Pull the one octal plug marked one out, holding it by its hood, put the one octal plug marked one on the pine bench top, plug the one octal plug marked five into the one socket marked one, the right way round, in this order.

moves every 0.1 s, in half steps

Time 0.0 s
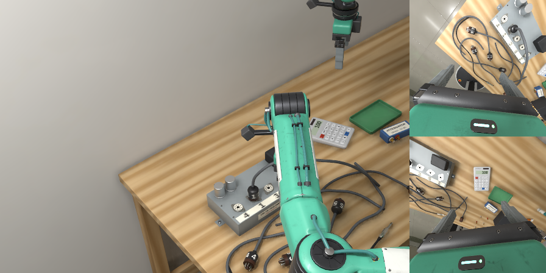C541 R572733590500600500531500595110e665668592 L522746482501600500531500595110e525702390

R501498497 L501498497
hold
R505498502501500502500
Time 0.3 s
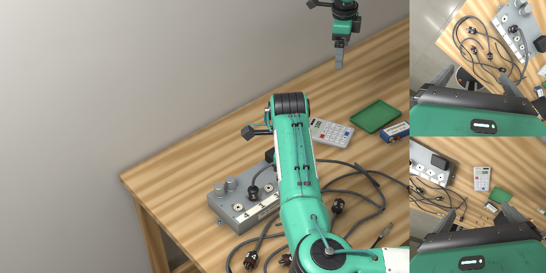C541 R572733590500600500531500595110e665668592 L522746482501600499531500595110e525702390

R510498509500500504500
R516500517498500505500e517510504
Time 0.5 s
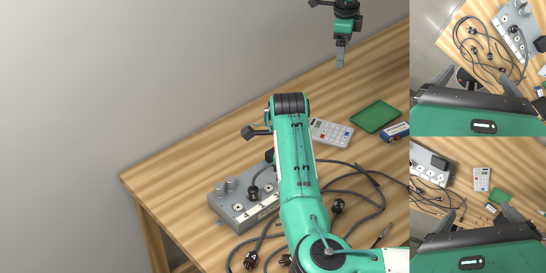C541 R573733592498600500531501595110e667669593 L522746482501600500531500595110e525702390

R519506525499500507500e521510504
R521508528498500510500e529518507
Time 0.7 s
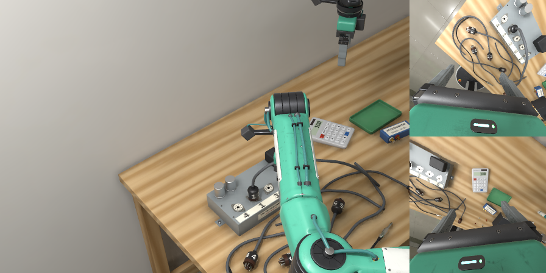C541 R575734595495600499531502595110e670670593 L522746482501600500531500595110e525702390

R525512533496500510500e535528511
R526516537497498512500e540534511
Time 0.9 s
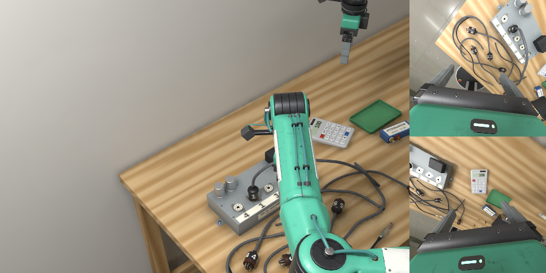C541 R578736599491600497531506595110e675674595 L522746482501600500531500595110e525702390

R526524537495496515500e542542513
R527530532494496516500e545550514
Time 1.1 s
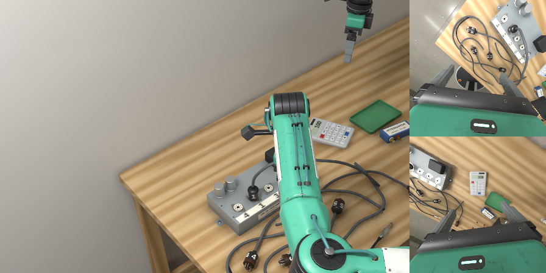C541 R581739604485599494529510595110e681679596 L522746482501600500531500595110e525702390

R522538527494494518500e542556513
R516546522494492518500e536564513
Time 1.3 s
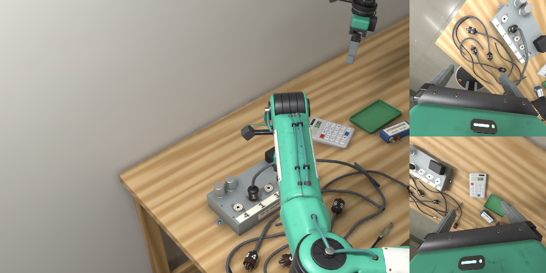C541 R583744607478597492525514596110e686685598 L522746482501600500531500595110e525702390

R508552514495488519500e530574514
R497556503493486520500e523582514
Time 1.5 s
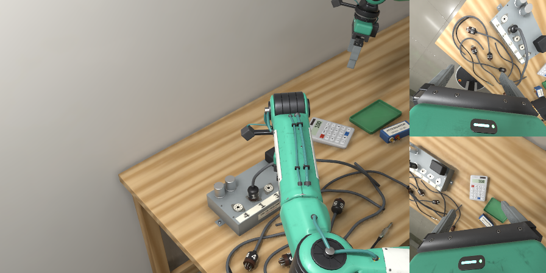C541 R583748608473596489521517596110e690694599 L522746482501600500531500595110e525702390

R487560490492484523500e514590513
R474562479492480523500e501590513
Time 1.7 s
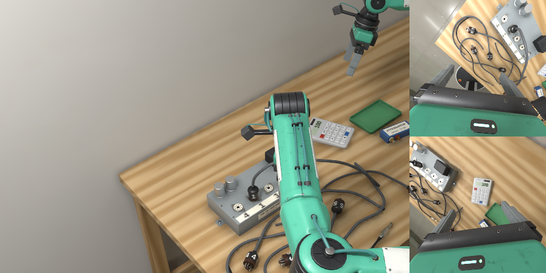C541 R581757607464592482511523597110e692703600 L522746482501600500531500595110e525702390

R458556468495480524500e488596514
R445550458493480525500e475608513
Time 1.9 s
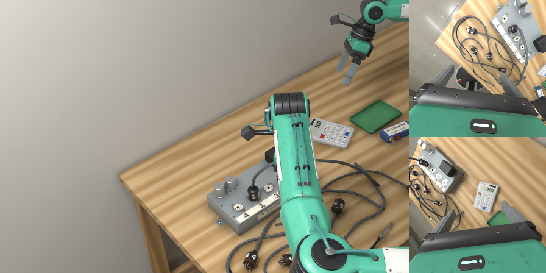C541 R575763604458588477501526597110e691712602 L522746482501600500531500595110e525702390

R432538446494478526500e463604509
R421530436496476526500e448594507
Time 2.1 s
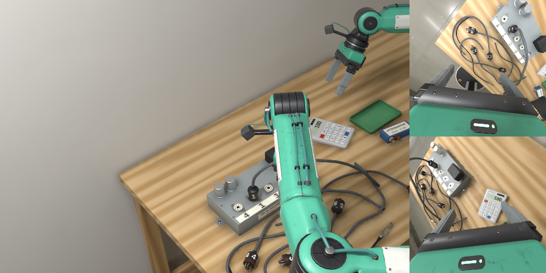C541 R570767600453584473493527596110e688723603 L522746482501600500531500595110e525702390

R412520424498474525500e432588505
R408510417498474525500e425576501
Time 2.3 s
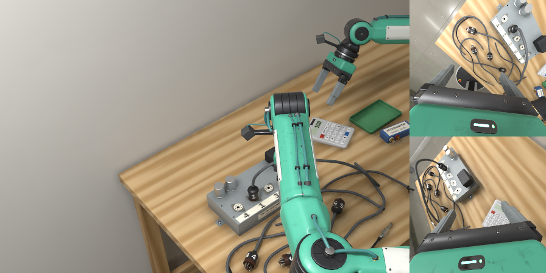C541 R557770590448578465478527594110e681733603 L522746482501600499531500595110e525702390

R410502410500472526500e421562499
R413494407502472525500e418550496 L503498497
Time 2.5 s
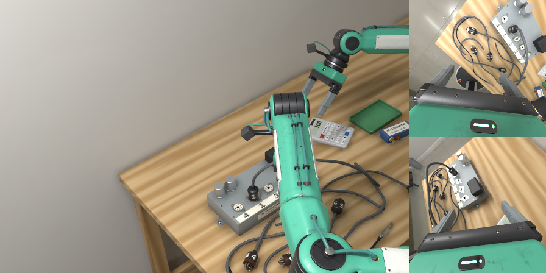C541 R547770580445573459465524591110e672739603 L521746482501600499531500595110e525702390

R416486405504474524500e414540493
R423480405505474522500e414530491
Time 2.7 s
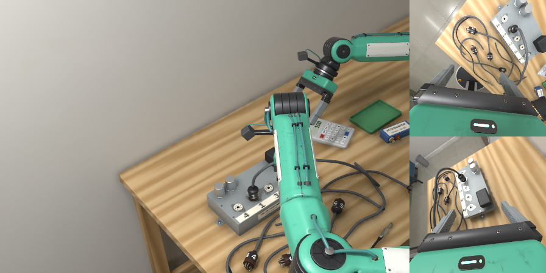C541 R538769569443569455454519587110e663744602 L522746482501600499531500595110e525702390

R431476408507474521500e418518491
R439474413508476518500e424514489
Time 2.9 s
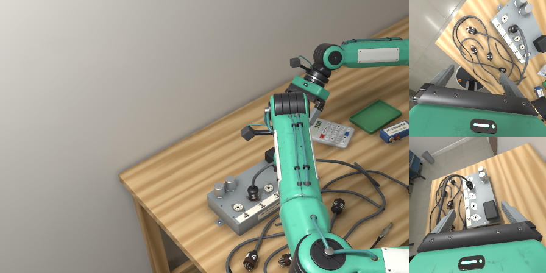C541 R530767559443566451444513582110e654746601 L522746482501600499531500595110e525702390

R449474421507480517500e432510488
R460474430506482515500e443504489
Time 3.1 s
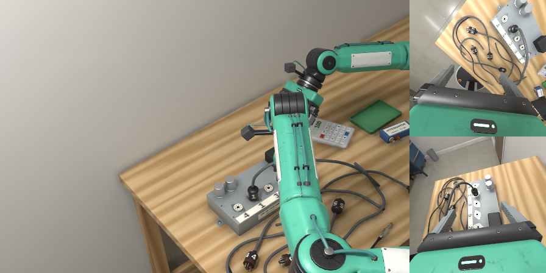C541 R525764551443564448438508578110e647747600 L522746482501600499531500595110e525702390

R468476440505486513500e450498491
R475480450505488511500e457496492
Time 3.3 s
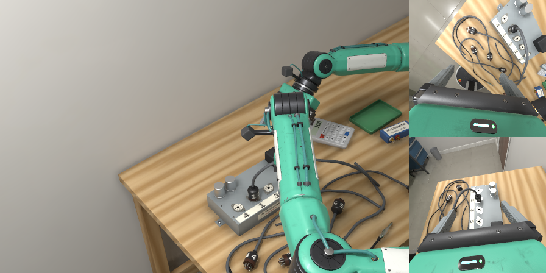C541 R521762545443562446434503575110e642746599 L522746482501600499531500595110e525702390

R483484464503492507500e466498492
R491490478503494503500e478500494
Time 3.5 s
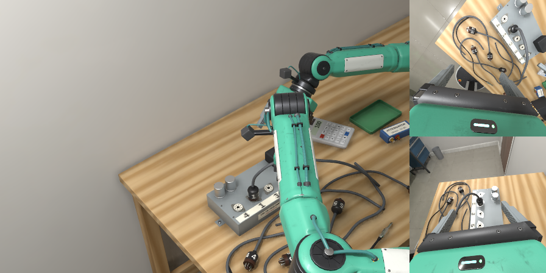C541 R519760542443562446431501573110e638746598 L522746482501600499531500595110e525702390

R497494488
R501498493501500502500
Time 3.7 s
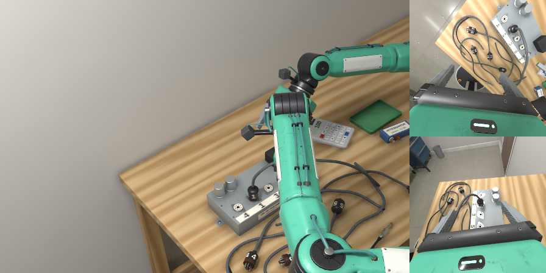C541 R519760541443562445431500572110e637745598 L522746482501600500531500595110e525702390

R503498497
hold
